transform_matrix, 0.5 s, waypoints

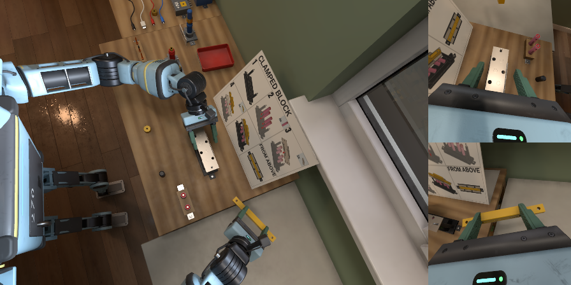R 722 -226 142, 63 41 -66, 54 -84 0, 79. L 617 62 132, 11 -71 -70, -99 -15 0, 65. Base. Camera 517 -154 919, 16 26 -95, 97 -21 11
right matrix: 0.554 0.540 0.633 0.722 0.356 -0.842 0.406 -0.226 0.753 0.000 -0.658 0.142; gripper: 0.079
left matrix: 0.105 -0.989 0.107 0.617 -0.687 -0.150 -0.711 0.062 0.719 0.001 -0.695 0.132; gripper: 0.065
base: 0.000 0.000 0.000

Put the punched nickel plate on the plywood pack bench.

right matrix: 0.554 0.540 0.633 0.722 0.356 -0.842 0.406 -0.226 0.752 0.000 -0.659 0.142; gripper: 0.069
left matrix: 0.120 -0.985 0.122 0.615 -0.684 -0.171 -0.709 0.062 0.719 0.002 -0.695 0.091
